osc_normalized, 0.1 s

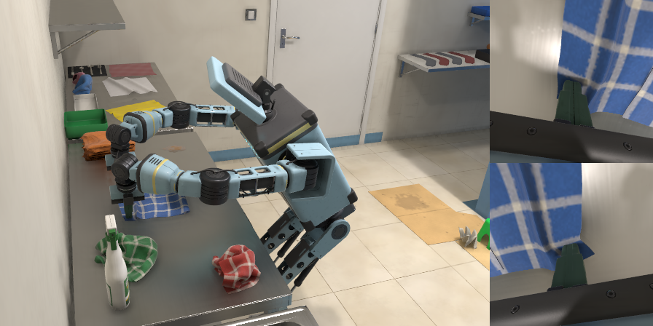R 661 -124 914, 0 0 -100, 100 3 0, 0. L 661 107 915, 0 -14 -99, -100 -1 0, 0. Base. Camera 737 1601 1887, -28 -84 -46, -95 30 3

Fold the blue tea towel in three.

[0.000, 0.000, 0.000, 0.000, 0.000, 0.000, 1.00, 0.000, 0.000, 0.000, 0.000, 0.000, 0.000, 0.92, 0.000, 0.000, 0.000]
